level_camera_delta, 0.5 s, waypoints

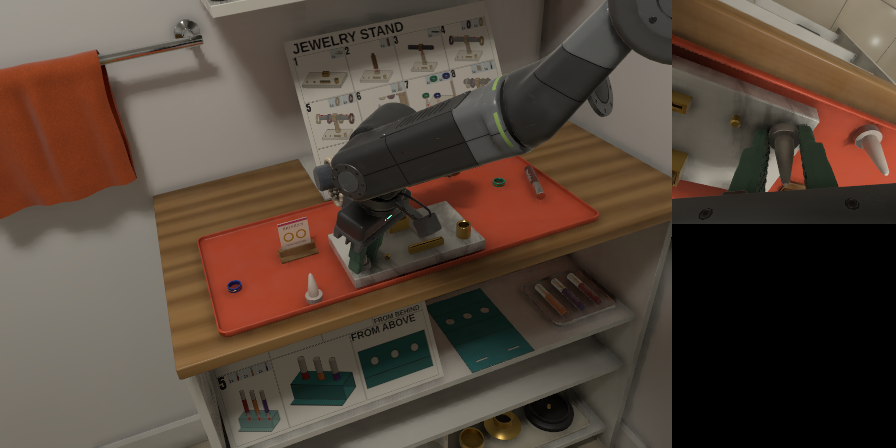R -16 529 678, -22 96 19, -66 0 -75, 24. Base. Camera 569, -6 56 83, 99 11 0

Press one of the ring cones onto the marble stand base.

R499500500500500500515 B500500500
